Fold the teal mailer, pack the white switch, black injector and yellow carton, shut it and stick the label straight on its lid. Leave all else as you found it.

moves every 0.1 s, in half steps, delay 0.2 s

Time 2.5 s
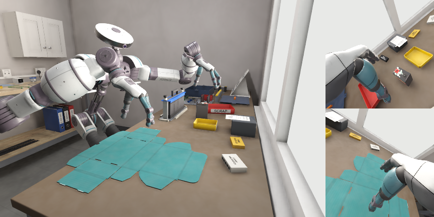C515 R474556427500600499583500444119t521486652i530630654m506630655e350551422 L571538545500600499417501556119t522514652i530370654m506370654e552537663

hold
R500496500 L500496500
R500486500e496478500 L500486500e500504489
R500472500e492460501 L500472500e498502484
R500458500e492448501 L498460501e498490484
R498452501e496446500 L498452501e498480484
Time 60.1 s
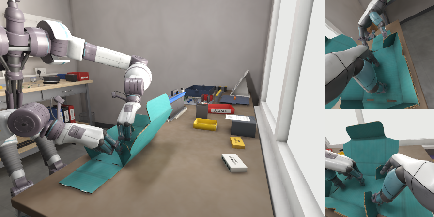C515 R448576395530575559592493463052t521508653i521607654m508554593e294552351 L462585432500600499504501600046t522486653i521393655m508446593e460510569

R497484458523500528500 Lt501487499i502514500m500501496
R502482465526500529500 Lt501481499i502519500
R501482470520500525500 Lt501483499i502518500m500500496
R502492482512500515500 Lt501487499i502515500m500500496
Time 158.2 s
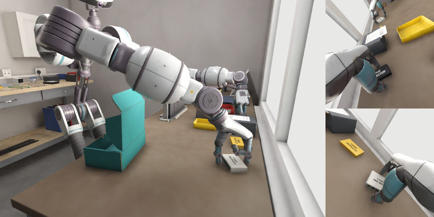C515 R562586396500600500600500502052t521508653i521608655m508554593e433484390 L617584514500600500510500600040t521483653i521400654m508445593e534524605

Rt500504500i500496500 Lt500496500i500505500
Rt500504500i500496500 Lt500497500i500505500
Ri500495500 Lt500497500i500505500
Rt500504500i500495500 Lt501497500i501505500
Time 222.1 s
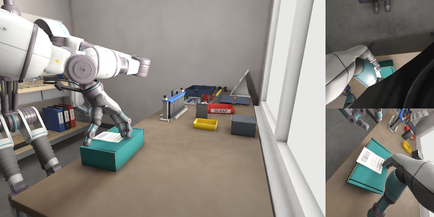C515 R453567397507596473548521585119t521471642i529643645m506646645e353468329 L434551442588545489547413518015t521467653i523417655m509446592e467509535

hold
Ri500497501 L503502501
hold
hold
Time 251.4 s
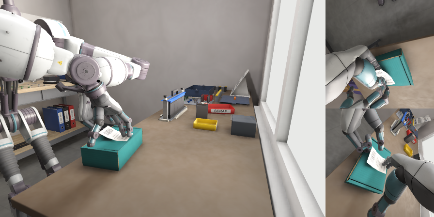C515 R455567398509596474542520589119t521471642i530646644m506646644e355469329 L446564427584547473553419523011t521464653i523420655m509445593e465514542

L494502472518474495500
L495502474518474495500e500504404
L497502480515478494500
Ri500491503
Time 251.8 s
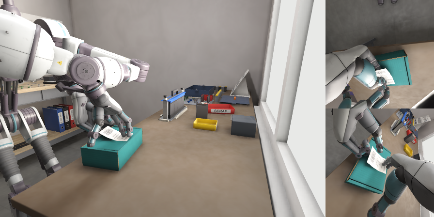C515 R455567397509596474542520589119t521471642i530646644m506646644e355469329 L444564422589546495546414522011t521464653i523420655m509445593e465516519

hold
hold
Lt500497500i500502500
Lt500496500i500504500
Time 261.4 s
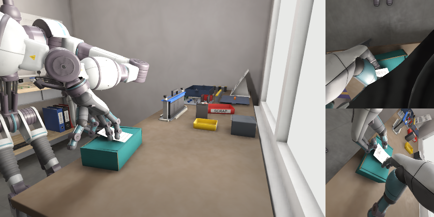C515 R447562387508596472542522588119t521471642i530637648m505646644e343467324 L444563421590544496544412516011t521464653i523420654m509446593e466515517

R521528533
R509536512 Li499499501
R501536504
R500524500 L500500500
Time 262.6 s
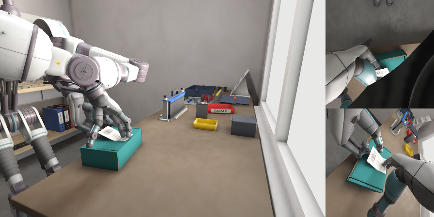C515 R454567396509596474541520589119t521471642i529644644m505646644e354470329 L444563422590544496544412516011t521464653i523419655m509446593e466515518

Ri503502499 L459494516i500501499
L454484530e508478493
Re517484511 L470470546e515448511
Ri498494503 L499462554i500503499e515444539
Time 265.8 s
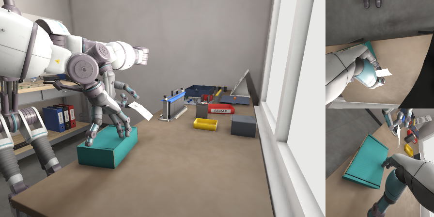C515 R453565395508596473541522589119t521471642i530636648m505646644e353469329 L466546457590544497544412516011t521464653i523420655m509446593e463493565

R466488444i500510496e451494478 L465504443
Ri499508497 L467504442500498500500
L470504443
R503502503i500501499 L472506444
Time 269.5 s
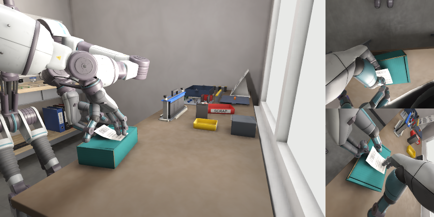C515 R450566399508595471539524589119t521471642i530645644m505646644e354467329 L438562425590544499543412517011t521464653i523420656m509446593e467511515

hold
L500500500501500502500
L502500499502500510500
L504500499503500520500i500501499
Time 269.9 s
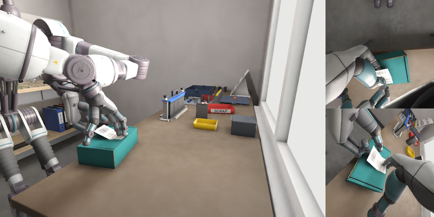C515 R450567399509596474539521590119t521471642i529645643m505646644e353469328 L438562425590544499543412517011t521464653i523419655m509446593e467511515

L504500499505500526500
L504500499505500526500e504492516
L504500499505498526500
Ri502501500 L508500499505498524500i500499501
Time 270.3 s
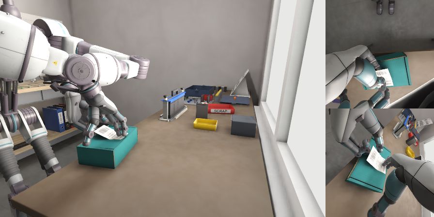C515 R450567399509596474539520590119t521471642i529645644m505646644e353469328 L439563425584554500553416515011t521464653i523420655m509446593e467511517

L508502499505500526500
L508502499505500526500
L508500499505500526500
L506500500507500523500
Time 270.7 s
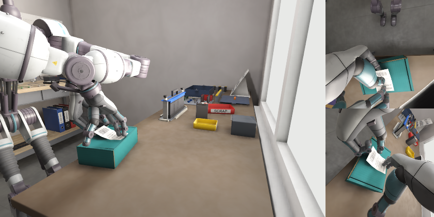C515 R450567399509596474539520590119t521471642i529645644m505646644e353469328 L439563424572569503568428512011t521464653i523419655m509446593e467510521

L504500500503500514500
Ri502501500 L504502499
hold
L502502499500500500500
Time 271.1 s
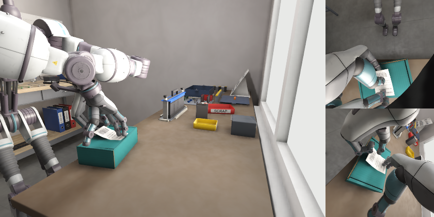C515 R450567399509596474539520590119t521471642i530645644m505646644e353469328 L439564424563578506577437509011t521464653i523419655m509446593e467511522

hold
Ri502501500
hold
hold
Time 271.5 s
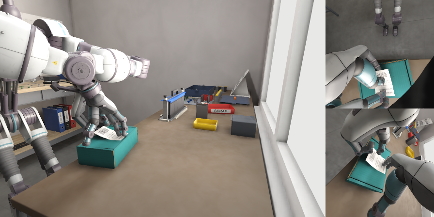C515 R450567399509596474539520590119t521471642i530645644m505646644e353469328 L439564424563578506577437509011t521464653i523419655m509446593e467511522

L504500500
L504502500
L504502500
hold
hold
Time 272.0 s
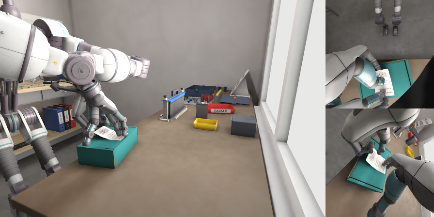C515 R450567399509596474539520590119t521471642i530645644m505646644e353469328 L439564424563578506577437510011t521464653i523419655m509446593e467511522

L481500505
Ri503502500 L461498515
L453500528500500494500
L464504539497500486500
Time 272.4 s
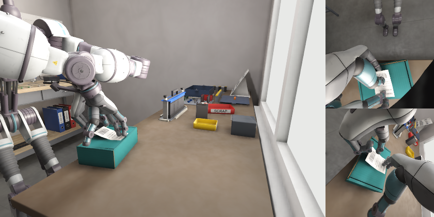C515 R450567399509596474539520590119t521471642i530645644m505646644e352469328 L435564426563578506577437510011t521464653i523419655m509446593e467511522

L476514545495500481500
L487520544494500479500
L495524538497500480500
Ri502501499 L501524532497500482500
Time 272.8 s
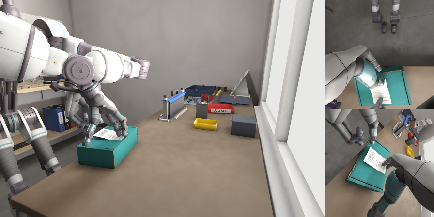C515 R450567399509596474539520590119t521471642i530645644m505646644e352469328 L430565433571571504570430511011t521464653i523419655m509446593e467512525

R494512502 L505524526497500486500
R487510505e512482508 L508522521498500488500
R474508510e501480502 L515516516498500488500
R462508512i503498501e496482500 L517512511497500486500
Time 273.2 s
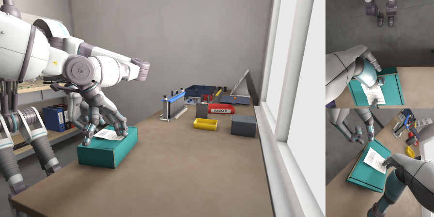C515 R449567399509596474539521589119t521471642i529647643m505646644e352469328 L431570440579561502560421514011t521464653i523419655m509446593e466515530

R452508510e487486494
R452508508i502497502m501500501e487488494
R452508508i502496502m501500501e485490493
R454510509m501500501e490490497 L502500499
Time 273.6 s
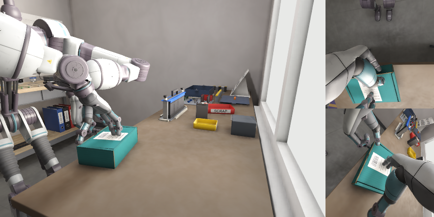C515 R441567402509596473540522589119t522471642i529648642m505646644e349466326 L433571441583556501555418515011t521464653i523419655m509446593e466515531

R454510509i503495503e490490497
R457510512m502500500
R476508526m502499500
R503508535i504495502
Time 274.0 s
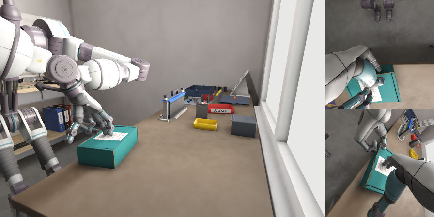C515 R434567404509596473540522589119t522471642i529647643m505646645e345465325 L433571441583556501555418515011t521464653i523419655m509446593e466515532

R530508527m499500500 L502502499
R548510508i503501500
R555510492i501504499e546498525
R557512487i499504499e543496524
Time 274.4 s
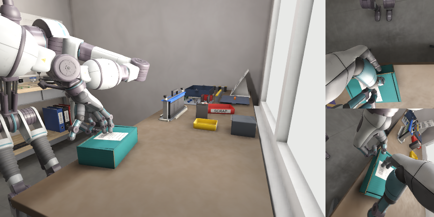C515 R437567409509596473539521590119t521471642i534641645m506646645e350466327 L433571441583556501555418515011t521464653i523419655m509446593e466515531

R558510484i498502499e538498522
R556510483i497500500e536504521
R545510472i496498501e525504514
R531510463i495497501e511500507
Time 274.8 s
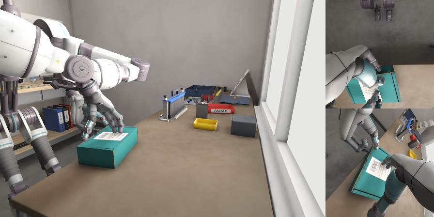C515 R446567407508596474538521590119t521471642i534647643m506646645e354467329 L433571441583556501555418515011t521464653i523419655m509446593e466515531

R514510448i496496502e492500495
R498510443i497494502e481494490
R475510456m500497501
R459508471i499493503
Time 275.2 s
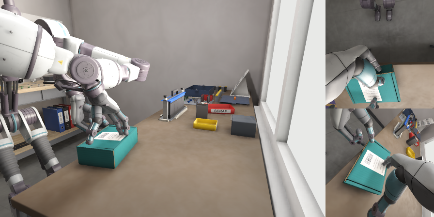C515 R451567399509596474538521590119t522470642i529649642m506648644e353469329 L433571441583556501555418515011t521464653i523419655m509446593e466515532

R450510491i501494503
R443508502
R440510512i503494503e477486490 Li499500499
R442510511i504495503m503499501e483486494 Li499501499
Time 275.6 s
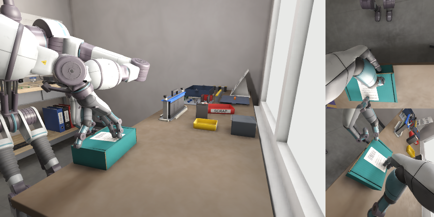C515 R444567395509596473540521589119t521470642i525646643m503645645e347468326 L433571441583556501556418515011t521464653i524419655m509446593e466515531

R444510510i505496503e483488494
R446504505e478488491
R463472486i506497502m501500500e471476492
R487438460i506497502e465462492
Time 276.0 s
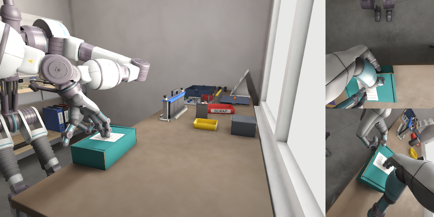C515 R431567399509596473540522589119t521471642i527644644m507645645e339466322 L433571441583556501556418515011t521464653i523419655m509446593e466515532

R507426433i502501499m499501499
R512446419i499503498
R509472439i498504498
hold
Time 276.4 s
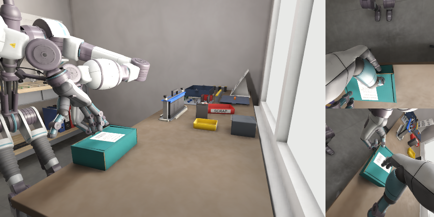C515 R430556389508595471539524589119t522471642i532642645m507645645e333461321 L434571441583556501555418515011t521464653i523420655m509446593e466515532

Ri499501499
hold
R501498502
hold
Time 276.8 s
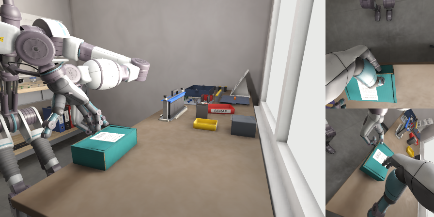C515 R431554384508595471539524589119t522471642i530645644m506645645e329461320 L434571441583556501555418515011t521464653i523420655m509446593e466515532

L497500499
R499500498
hold
hold
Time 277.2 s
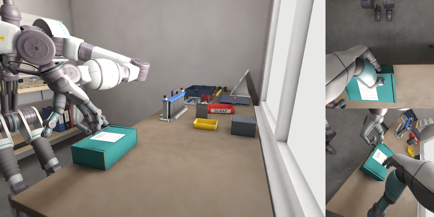C515 R431554384508595471539524589119t522471642i530645643m506645644e329461320 L433571441583556501555418515011t521464653i523420655m509446593e466515531

hold
R490488478500504500500 L489502487
R479476457500508500500e455490489 L477502474
R472468444500510500500e441490486 L474502465
R471470445500510500500e442492488 L478500464e501504451
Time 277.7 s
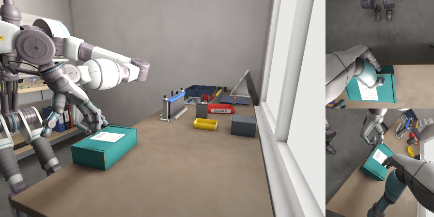C515 R430552381507595470540525588119t522471642i530645643m506645644e324460319 L432571440583556501556418515011t521464653i523420655m509446593e465516528

R473468446500508500500e443490490 L485500467
R476470447500508500500 L493502471
R474472448501510502500 L501504474500500500500
R475472450501510502500 L510500475
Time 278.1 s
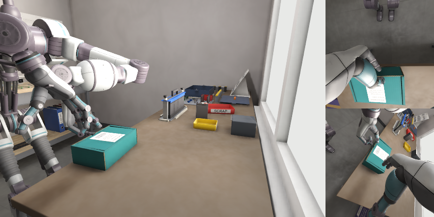C515 R424546371506595470545524586119t522471642i530645643m506645644e315459317 L428571433583556501555418515011t521464653i523420655m509446593e465517520

R483482466500506500500 L518500480
L523500487
L529502491
L529500491
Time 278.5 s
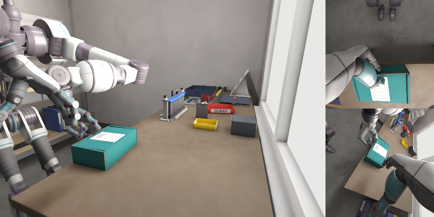C515 R420541362504595470550523583119t522471642i530645643m506645644e305459316 L429572428583556501555418515011t521464653i523420655m509446593e465517516

L529500491
L524500491
L517500494i500500501
hold
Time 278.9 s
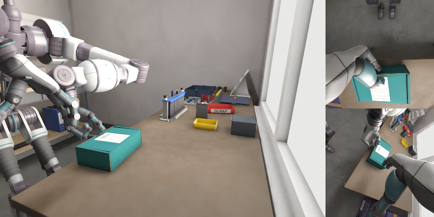C515 R420541362504595470550524583119t522471642i530645643m506645644e305459316 L435572426583556501555418515011t521464653i523419655m509446593e466515518

hold
Li500501500
L500502500
Li500501499
L493490509
L478470527
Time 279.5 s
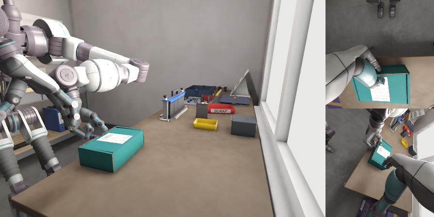C515 R420541362504595470550524583119t522471642i530645643m506645644e305459316 L437572425583556501555418515011t521464653i523419656m509446593e466515518

L476454545
L493448554
L514448559
L525450559
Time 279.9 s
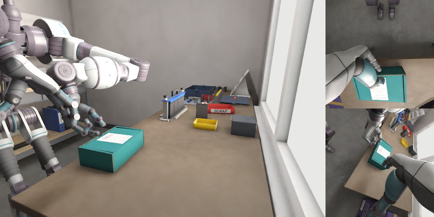C515 R420541362504595470550524583119t522471642i530645643m506645644e305459316 L434567430583556501555418515011t521464653i523420655m509446593e466513521

L532456561
L540464560i500499500
L545470562e495460588
L545472562
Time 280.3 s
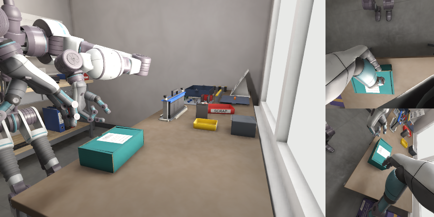C515 R420541362504595470550524583119t522471642i530645643m506645644e305459316 L438556442583556500555418515011t521464653i523420655m509446593e468507534

L545472562
R500500500 L547472561
L547472561
L547472561
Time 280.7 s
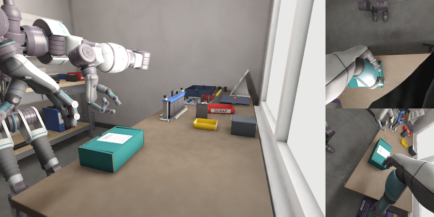C515 R420541362504595470550524583119t522471642i530645643m506645644e305459316 L447550455583556501555418515011t521464653i523419655m509446593e466499553

L535478549
L518488525
hold
hold
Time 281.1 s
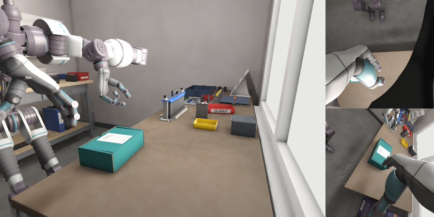C515 R420541362504595470550524583119t522471642i530645643m506645644e305459316 L457545468583556501555418515011t521464653i523419655m509446593e461493572

hold
hold
hold
hold
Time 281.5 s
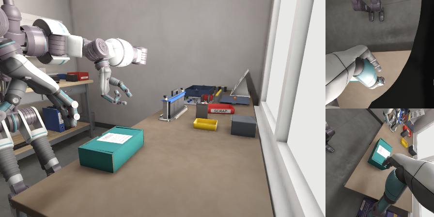C515 R420541361504595470550524583119t522471642i530645643m506645644e305459316 L457545467583556501555418515011t521464653i523419655m509446593e461494571

hold
hold
hold
hold
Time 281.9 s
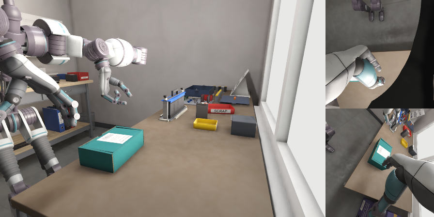C515 R420541362504595470550524583119t522471642i530645643m506645644e305459316 L457544467583556501555418515011t521464653i523419655m509446593e461494571

hold
hold
hold
hold
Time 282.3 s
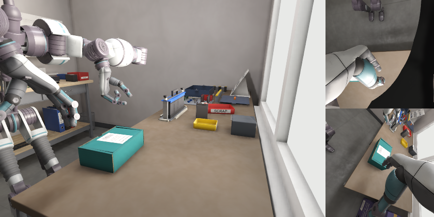C515 R420541362504595470550524583119t522471642i530645643m506645644e305459316 L457544467583556501555418515011t521464653i523419655m509446593e461494571

hold
hold
hold
hold
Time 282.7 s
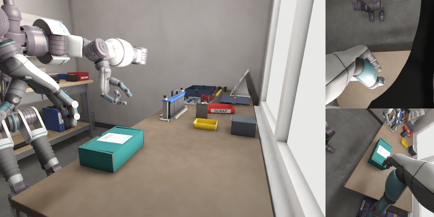C515 R420541362504595470550524583119t522471642i530645643m506645644e305459316 L457544467583556501555418515011t521464653i523419655m509446593e461494571

done
